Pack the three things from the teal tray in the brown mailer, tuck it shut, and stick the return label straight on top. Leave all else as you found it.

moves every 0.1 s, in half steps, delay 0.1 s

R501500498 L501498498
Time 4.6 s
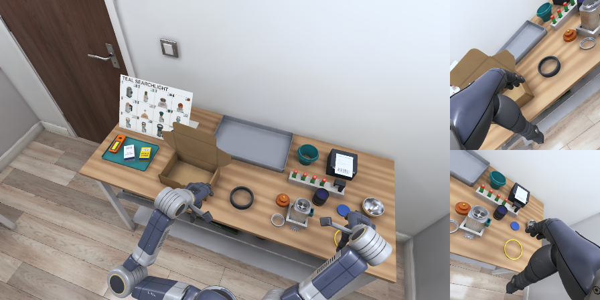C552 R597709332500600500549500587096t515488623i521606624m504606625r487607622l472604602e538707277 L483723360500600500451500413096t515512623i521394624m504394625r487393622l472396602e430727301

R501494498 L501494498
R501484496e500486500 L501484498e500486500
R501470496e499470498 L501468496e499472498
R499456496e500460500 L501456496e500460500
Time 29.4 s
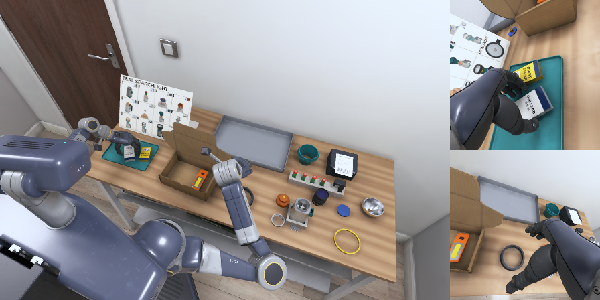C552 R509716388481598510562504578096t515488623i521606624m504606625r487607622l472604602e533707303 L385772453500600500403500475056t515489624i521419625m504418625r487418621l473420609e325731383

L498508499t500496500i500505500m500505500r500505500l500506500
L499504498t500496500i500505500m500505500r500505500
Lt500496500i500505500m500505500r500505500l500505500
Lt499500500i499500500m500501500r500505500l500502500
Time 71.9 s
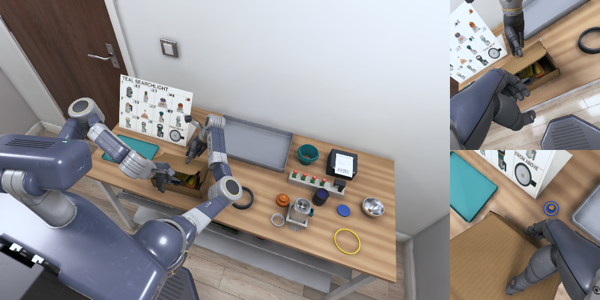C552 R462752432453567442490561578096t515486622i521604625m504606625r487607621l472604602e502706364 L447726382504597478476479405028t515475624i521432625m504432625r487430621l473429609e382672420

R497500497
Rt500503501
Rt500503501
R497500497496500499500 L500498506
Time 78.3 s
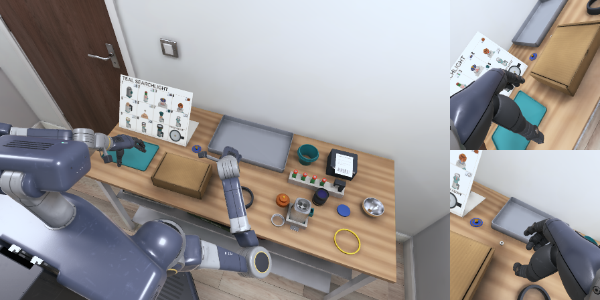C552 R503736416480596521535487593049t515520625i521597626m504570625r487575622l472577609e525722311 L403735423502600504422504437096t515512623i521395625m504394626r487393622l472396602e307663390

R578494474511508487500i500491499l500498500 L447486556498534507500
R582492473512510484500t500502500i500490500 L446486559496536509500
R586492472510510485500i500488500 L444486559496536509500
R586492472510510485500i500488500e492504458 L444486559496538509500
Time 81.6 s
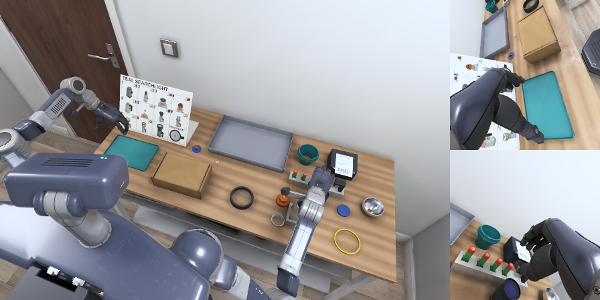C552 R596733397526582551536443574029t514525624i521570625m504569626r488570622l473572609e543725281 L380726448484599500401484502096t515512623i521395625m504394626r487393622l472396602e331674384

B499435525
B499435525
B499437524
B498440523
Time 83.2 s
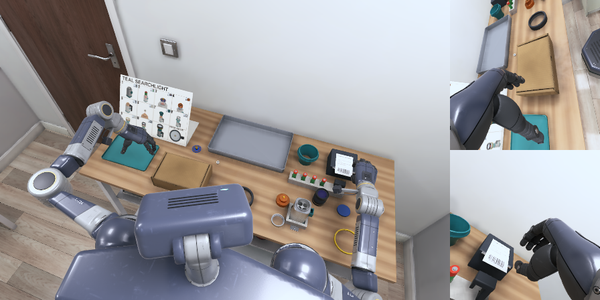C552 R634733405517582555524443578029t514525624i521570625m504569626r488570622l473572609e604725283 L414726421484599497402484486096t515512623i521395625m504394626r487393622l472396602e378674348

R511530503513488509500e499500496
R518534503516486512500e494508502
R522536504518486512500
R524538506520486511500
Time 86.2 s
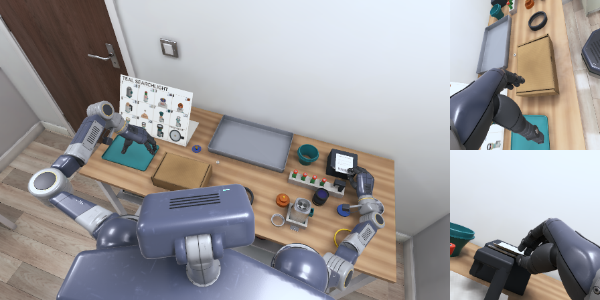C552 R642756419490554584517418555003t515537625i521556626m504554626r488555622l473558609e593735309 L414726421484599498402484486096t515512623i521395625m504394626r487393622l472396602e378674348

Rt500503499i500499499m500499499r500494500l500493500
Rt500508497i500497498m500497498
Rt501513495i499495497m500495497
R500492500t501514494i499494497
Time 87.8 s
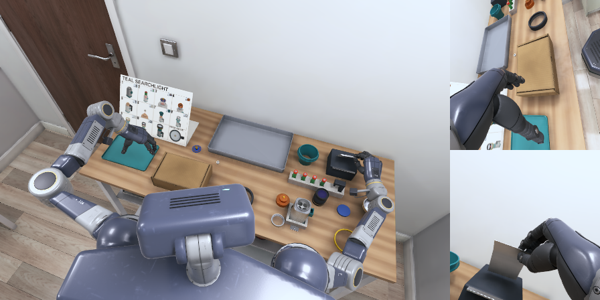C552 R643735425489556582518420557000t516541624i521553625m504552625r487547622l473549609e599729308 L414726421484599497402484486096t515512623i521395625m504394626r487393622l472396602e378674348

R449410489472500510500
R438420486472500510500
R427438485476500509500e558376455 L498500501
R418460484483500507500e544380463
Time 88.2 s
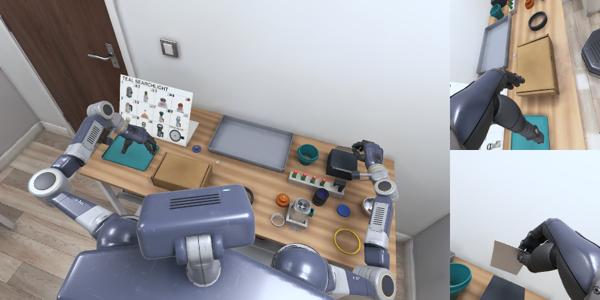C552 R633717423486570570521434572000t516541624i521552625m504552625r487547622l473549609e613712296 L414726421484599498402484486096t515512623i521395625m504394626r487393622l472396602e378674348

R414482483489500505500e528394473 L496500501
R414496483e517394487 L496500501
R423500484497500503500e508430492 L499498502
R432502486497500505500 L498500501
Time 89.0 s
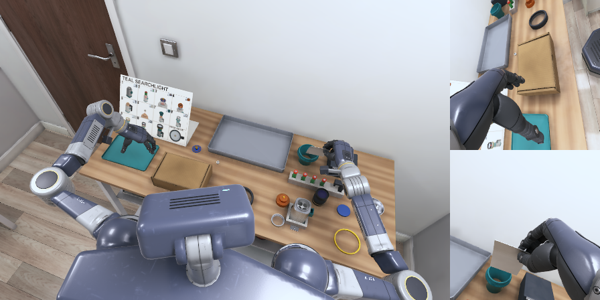C552 R599712416483577562524443578000t516541624i521552625m504552625r487547622l473549609e619697287 L413726423484599497402484486096t515512623i521395625m504394626r487393622l472396602e379674349

R396498479496500501500 L495502504
R396498479 L497500503
R396500479496500499500e483538542 L499500502
R398500479e481528551 L499498502
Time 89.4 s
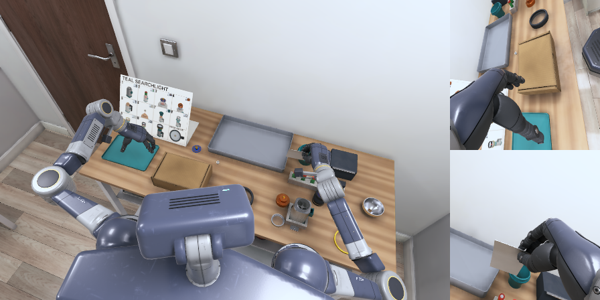C552 R577712412482578560525445580000t516541624i521552625m504552625r487547622l473549609e613712293 L412727424484599497402484486096t515512623i521395625m504394626r487393622l472396602e380674350

R396500479496500501500e479526560 L496498501
R396500479e476524569 L496500501
R396500479496500501500e472518577 L497500503
R396500479496498501500e468512584 L499500504
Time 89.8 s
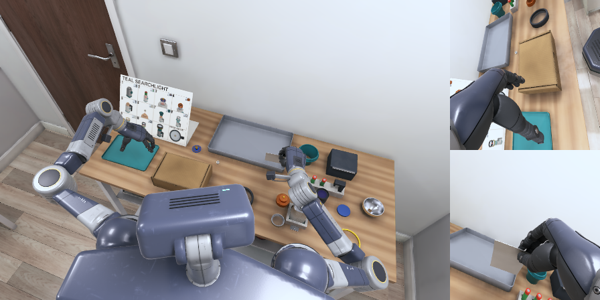C552 R554712407482580558526447581000t516541624i521552625m504552625r487547622l473549609e609718305 L412727425484599497402484486096t515512623i521395625m504394626r487393622l472396602e380674351

R396500479496498501500e461506590 L499500502
R398500479496500501500e451502597 L499500502
R398500477496500501500e440496598 L497498503
R396500477496500501500e430494597 L499498502
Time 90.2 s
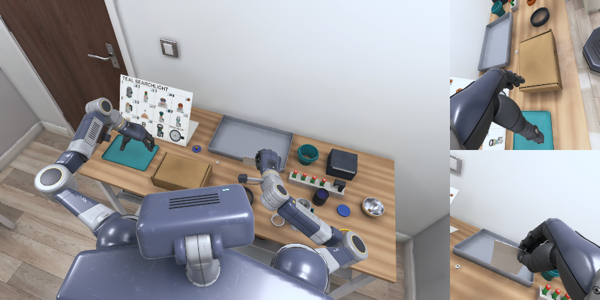C552 R531712403481581555526450582000t516541624i521552625m504552625r487547622l473549609e600720325 L411727426484599498402484486096t515512623i521395625m504394626r487393622l472396602e381675352

R396500479e420490591 L498498501
R399502481e415490580 L499500502
R401506487e411490569 L501502502
R408514497504498499500e419494550 L505506503
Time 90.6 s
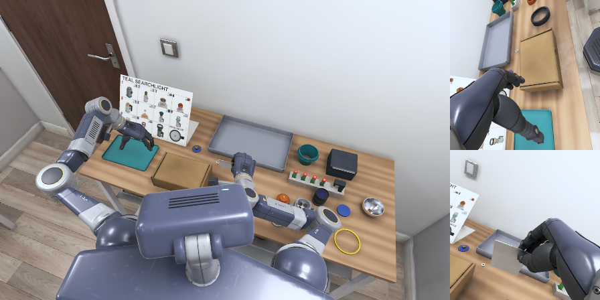C552 R509713398481582554526451583000t516541624i521552625m504552625r487547622l473549609e582718344 L410727427484599497402484486096t515512623i521395625m504394626r487393622l472396602e382675353

R417522507512500497500e431498534 L509510502
R424530519519500495500t500511496m501495497e440500523 L513514503
R427534527523498493500e447502517 L515516502502502499500
R430538530523498493500e446500515 L515518502
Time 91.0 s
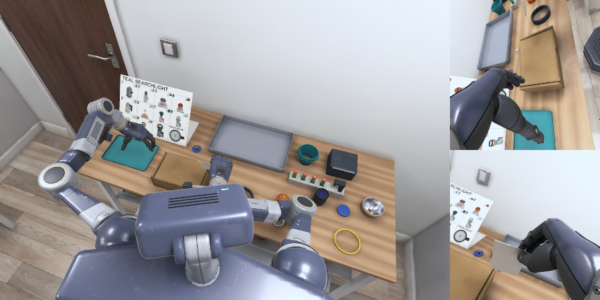C552 R490717400483578561525444579000t515541624i521552625m504552625r487547622l473549609e566717353 L412730428484599497402484486096t515512623i521395625m504394626r487393622l472396602e382676354

R432538532523500493500 L515520502500500500500
R430538532525500493500 L516520504
R430538532525500493500 L516518504
R432538532525500493500e431498505 L515518502
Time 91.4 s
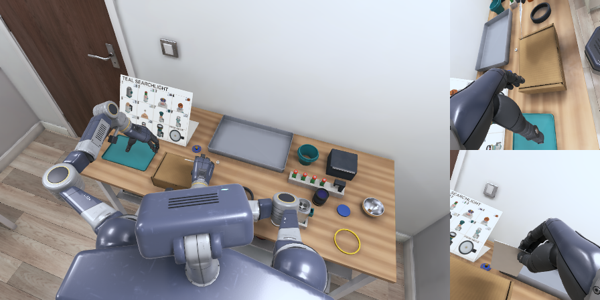C552 R476724407487568572522431569000t515541624i521552625m504552625r487547622l473549609e553718356 L414734429484599498402484487096t515512623i521395625m504394626r487393622l472396602e384679355

R432538532523498493500e428496502 L515518502
R452526520517498495500e446498499 L513512501
R483510505
hold
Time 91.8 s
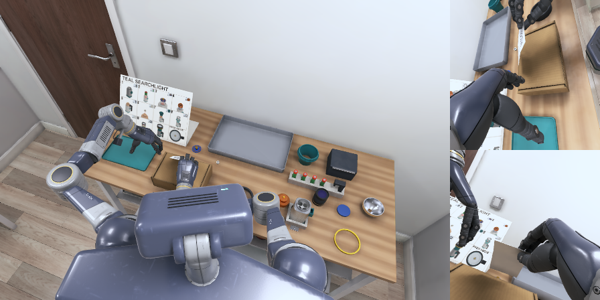C552 R460733415490554583517418555000t515541624i521552625m504552625r487547622l473549609e538718356 L417738431484599498402484486096t515512623i521395625m504394626r487393622l472396602e385681357

hold
hold
hold
R501522498501504504500 L519506501
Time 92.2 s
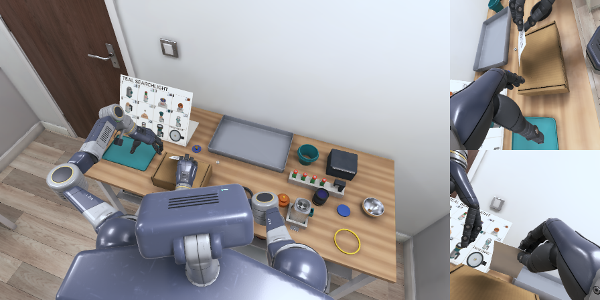C552 R460733415490554584517418555000t515541624i521552625m504552625r487547622l473549609e538718356 L418738430484599498402484486096t515512623i521395625m504394626r487393622l472396602e385681357

R501542496502506508500 L538514504
R499550488 L551516498e512502511
R497546482501502502500 L553514489
R496542478 L555514480
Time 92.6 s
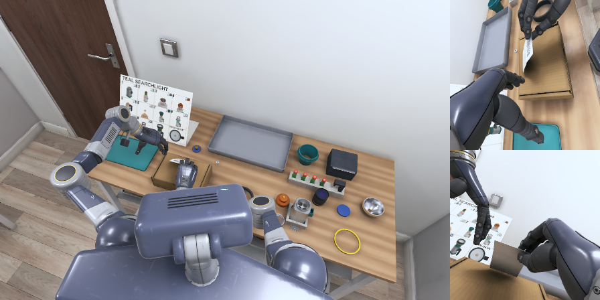C552 R459740414490553584521418554000t515541624i521552625m504552625r487547622l473549609e536721353 L424741431484599498402484486096t515512623i521395625m504394626r487393622l472396602e386681358

R495538476 L558516477
R496534478 L556516478
R497530482 L552518479
R498522486e488502495 L545522481e505506505
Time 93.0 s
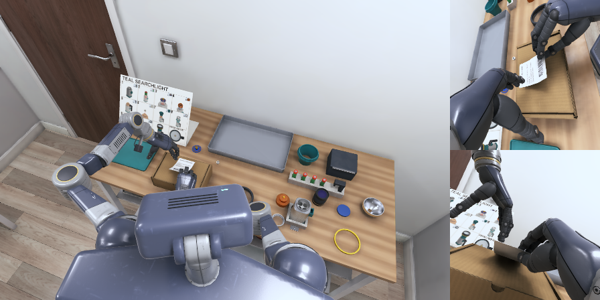C552 R458749410491553585522418553000t515541624i521552625m504552625r487547622l473549609e533725350 L436745427484599498402484486096t515512623i521395625m504394626r487393622l472396602e387683359

R499514490 L535526484
R500506494 L522526490
R501504496 L510528493
L505528496
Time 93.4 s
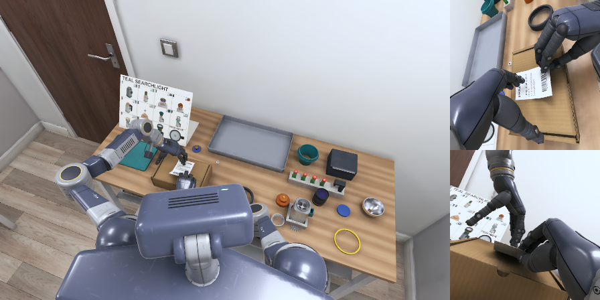C552 R457753408490553584522418553000t515541624i521552625m504552625r487547622l473549609e531726349 L444751424484599498402484486096t515512623i521395625m504394626r487393622l472396602e388685360

L505526496
L501516496
L499514496
Lm500497501
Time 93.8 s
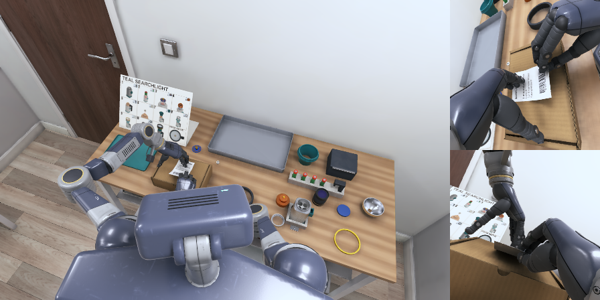C552 R457753408491553585522418553000t515541624i521552625m504552625r487547622l473549609e531726349 L445754424486599499402486486096t515512623i521395625m504396625r487393622l472396602e388688359

Lm500496501
hold
Lm499495500
Rt500506498i499496499m500498499 Lm499494500
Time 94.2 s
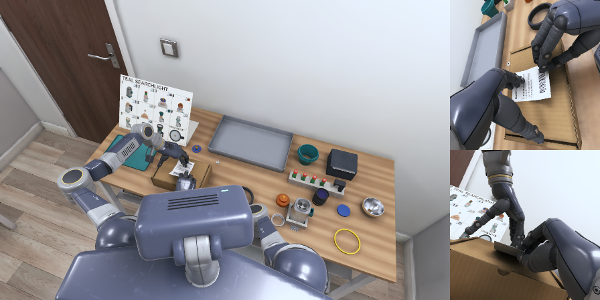C552 R457753408491553584522418553000t515541624i521552625m504552625r487547622l473549609e531726349 L445754424487599499402487486096t515512623i521395625m504396625r487393622l472396602e388689359

Rt501500500i500499500m500499500
R502496499t500498500i500502500m500502500r500502500l500502500 Lm499493500
Rt500497500i500503500m500503500r500503500l500503500
R502496501t500497500i500505500m500504500r500505500l499505500 Lm499493500
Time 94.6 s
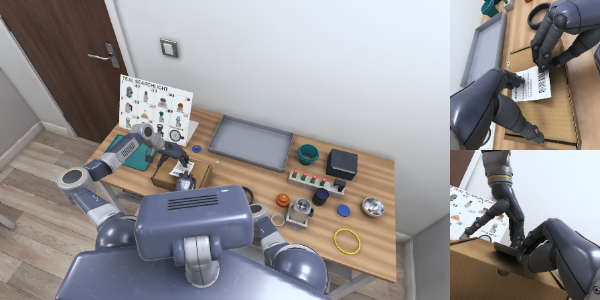C552 R457753408490553584522418553000t515539624i521553625m504553625r488548622l473550609e531726349 L445754424487599499402487486096t515512623i521395625m504396625r487393622l472396602e388689359

R502496501t500493500i500507500m500509500r501507500l500508500 Lm499492500
Rt500492500i500506500r500510500l500510500
Rt500492500
Rt500494500i500502500r499508500l500507500 Lm499492500
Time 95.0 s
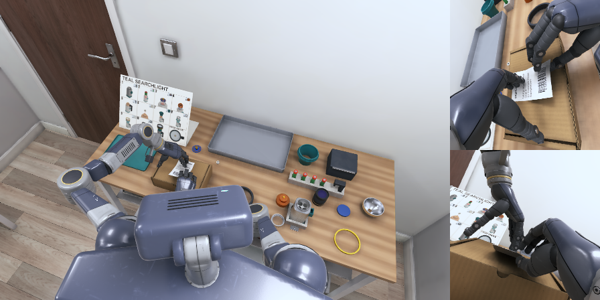C552 R457753409491553584522418553014t515532624i521560625m504561625r488557622l473559609e532726349 L444754424487599499402487486096t515512623i521395625m504395625r487393622l472396602e388689359

Rt500496500 Lm499491500
R501498498l500503500
Lm499491500
Rt499500500
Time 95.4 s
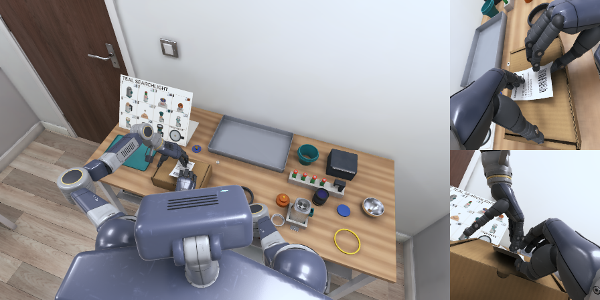C552 R457753409491553585522418553019t515527624i521562625m504562625r487563622l473565609e532726349 L444754424487599499402487486096t515512623i521395625m504394626r487393622l472396602e387689359

Rt500501500
R500500494 Lm499491499
R498500484t500503500
R496500478
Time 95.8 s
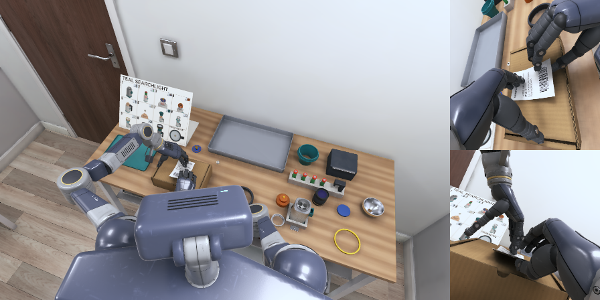C552 R457753408490553584522418553018t515528624i521562625m504562625r487563622l473565609e531726349 L444754424487599499402487486096t515512623i521395625m504394626r487393622l472396602e387689359

R495498476t500503500
R493498477
R493500477
R497500482
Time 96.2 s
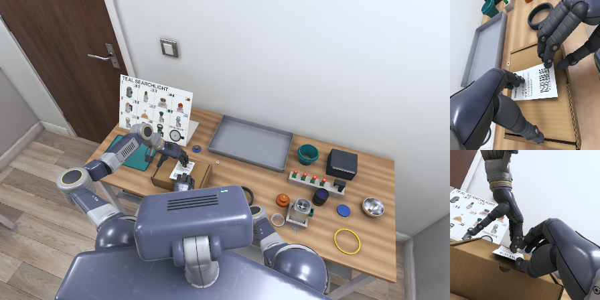C552 R456752402490553584522418553015t515531624i521562625m504562625r487563622l473565609e530727348 L444754424487599499402487486096t515512623i521395625m504393626r487393622l472396602e387689359

R500500492
hold
Lm500492499
Lm500492498
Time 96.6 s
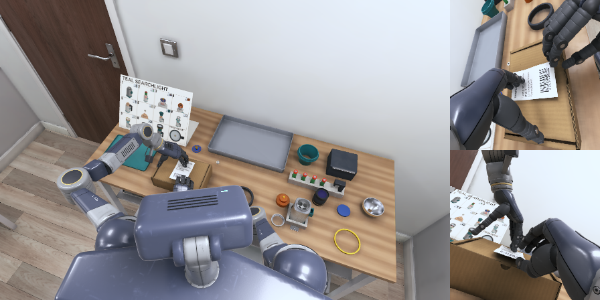C552 R455753401491553584522418553015t515532624i521562625m504562625r487563622l473565609e530727347 L444754424487599499402487486096t515512623i521395625m504393626r487393622l472396602e387689359

hold
hold
R504498501
hold
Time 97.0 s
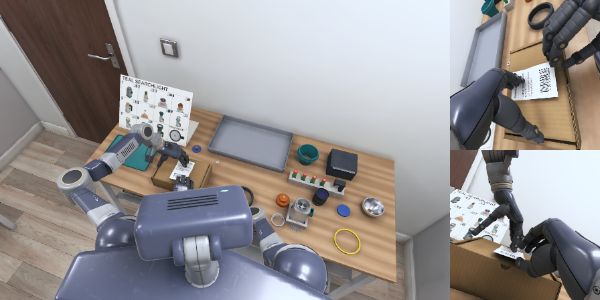C552 R455753401491553584522418553015t515532624i521562625m504562625r487563622l473565609e530727347 L444754424487599499402487486096t515512623i521395625m504393625r487393622l472396602e387689359

hold
Lm499493500
hold
R501498496t500495500i500506500m500505500r500505500l500505500 L503508495
R500494479t500486500i500514500m500513500r501509500l500513500 L500490494
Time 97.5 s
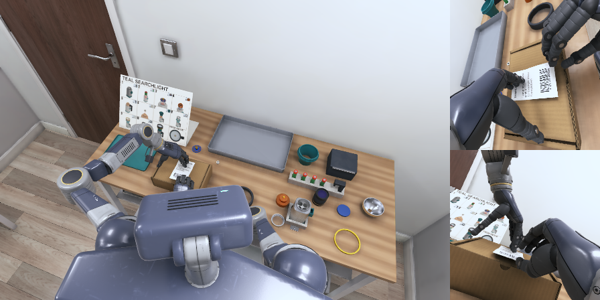C552 R455752401491553584522418553015t515532624i521562625m504562625r487563622l473565609e530727347 L444754424487599499402487486096t515512623i521395625m504393625r487393622l472396602e388689359

R502486462t500479500i500520500m500515500r501516500l499519500 L496470487e496472501
R510476454i500517500m500514500l500514500 L491466467m501501500e481472483
R521468450m500511500r500511500 L485482448m501506501e470484467
R534466457t500496500r500507500l500504500 L488510458m501506501e478500473
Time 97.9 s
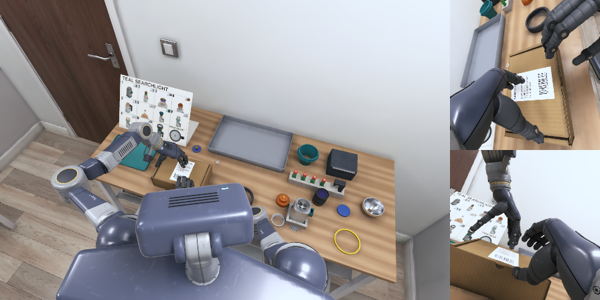C552 R457749394490553584522418554054t515512624i521582625m504579625r488579622l472584610e531728347 L443750420485599498402485487096t515512623i521395625m504388625r487393622l472396602e385685357

R545466467 L494530479
R556466476e557520488 L500530494m500502500
R560466479e567534471
R561466481e566538463 L500486494
